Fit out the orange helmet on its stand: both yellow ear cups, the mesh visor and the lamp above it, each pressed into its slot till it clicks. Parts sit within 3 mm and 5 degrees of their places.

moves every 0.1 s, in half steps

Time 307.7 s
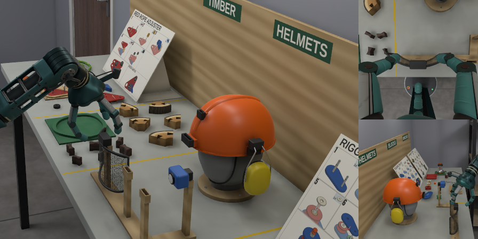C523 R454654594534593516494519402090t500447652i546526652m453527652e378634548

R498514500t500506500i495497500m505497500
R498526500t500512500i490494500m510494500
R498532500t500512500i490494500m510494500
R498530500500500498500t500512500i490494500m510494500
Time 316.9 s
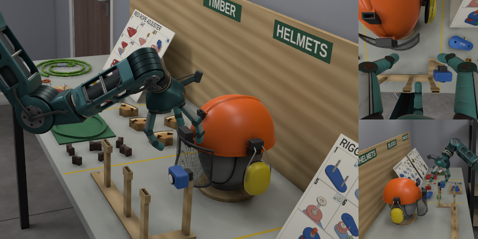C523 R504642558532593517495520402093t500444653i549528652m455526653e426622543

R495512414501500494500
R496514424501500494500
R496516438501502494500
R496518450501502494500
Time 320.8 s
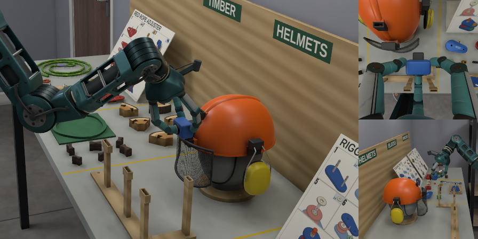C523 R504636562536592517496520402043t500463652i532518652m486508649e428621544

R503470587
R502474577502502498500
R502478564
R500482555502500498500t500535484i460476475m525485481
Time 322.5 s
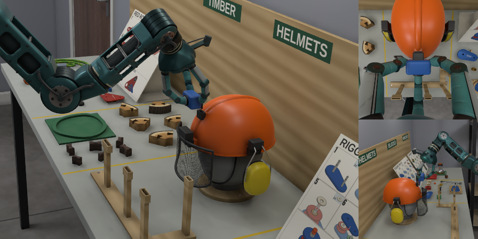C523 R510629590533593515494518402043t500464652i532518652m486508650e436615557

R505510503i460475475
R500512500i460475475
R498512500i460475475
R500512500i460475475
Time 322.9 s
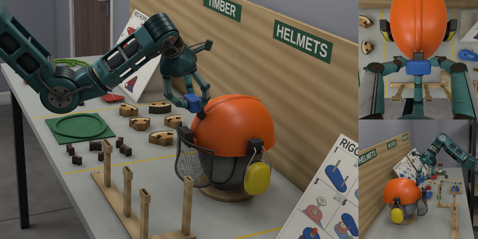C523 R510632591532593515494518402043t500464652i532518652m486508650e435615557

R500512500i461474475m523486484
R500508500i461474475m523486484
Ri461474475m523486484
Ri461474475m523486484
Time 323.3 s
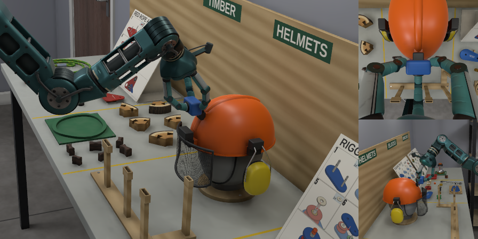C523 R511633591532594515494518402043t500464652i532518652m486508650e435616557

Ri461474475m523486484
R500500500i461474474m523486484
R500504500i461474475
R500510500i461474475
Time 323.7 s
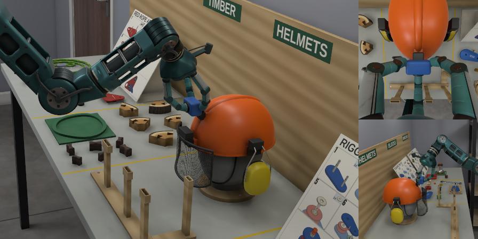C523 R511634591532593515494518402043t500464652i532518652m486508650e435616557

R500514500498500502500i461474475
R500518500i461474475m523486485
R500520500499500504500i461474475m522486485
R500526500497500507500i461474475m522486485
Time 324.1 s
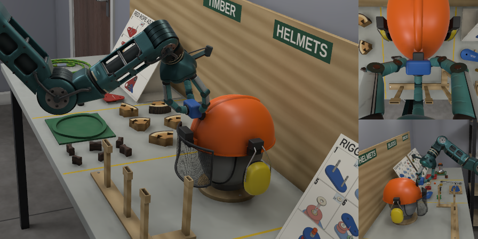C523 R511635591532594515494518402042t500464651i532518651m487508650e434616557

R502528500t500535484i461474475
R502530502497500507500t500534486i460477477m528484476
R502532500
hold
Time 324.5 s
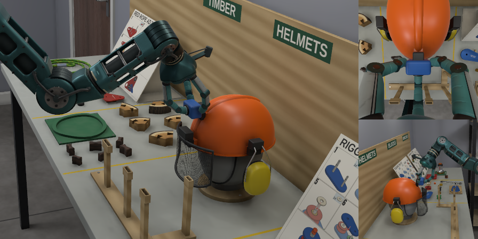C523 R510636591532594515494518402042t500464651i532518651m487508649e434616557

R502526500
R500516500499502504500
R500506500498502502500
R500496500498500502500
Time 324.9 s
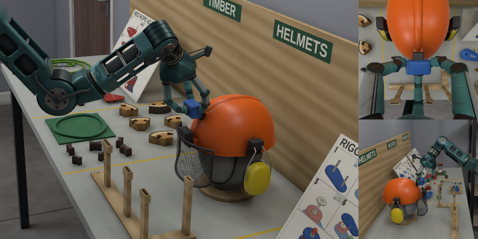C523 R510635591532594515494518402042t500464652i532518652m487508649e434617557

R500494500500500502500
R500494500500500500500
hold
hold
R500498500t500518495i478487492m515491490
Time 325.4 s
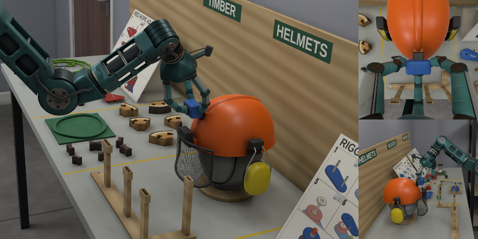C523 R511635591532594515494518402042t500463652i532518652m487508649e434616557

Rt500499500i499500500m501500500
R496484499i501500500m499500500
R491468497t500499500i501501500m499501500
R480452491t500499500i501500500m498501500
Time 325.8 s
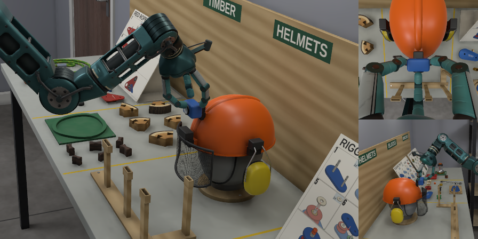C523 R509630590532594515494518402046t500461652i534520652m486508650e435616557

R467450483t500496500i502501500m494504501
R458456480t500490500i508504500m483510502
R454466479t500485500i512507500m474515502
R454472479t500485500i514508500m474515502
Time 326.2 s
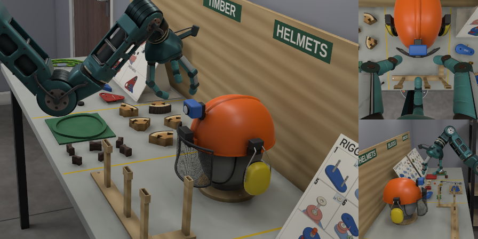C523 R500621586532593515494518402075t500449652i542524652m467519652e434616555

R459478482t500491500i509505500
R476488490t500498500i503502500
R491498497t500502500m496502500
hold
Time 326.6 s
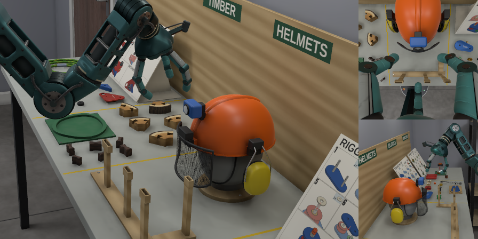C523 R496619584532594515494518402092t500445652i548528652m454527653e433617554

hold
hold
hold
hold
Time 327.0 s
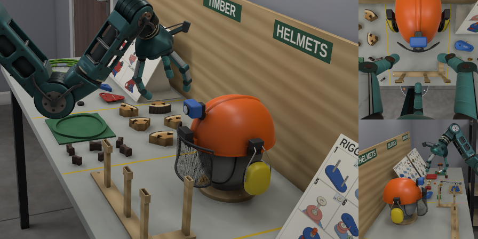C523 R496619584532594515494518402092t500446652i548528652m453527653e433617554

hold
hold
hold
hold
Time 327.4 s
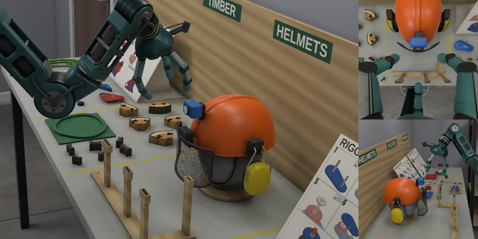C523 R496619584532594515494518402092t500446652i548528652m453527653e433617554

done
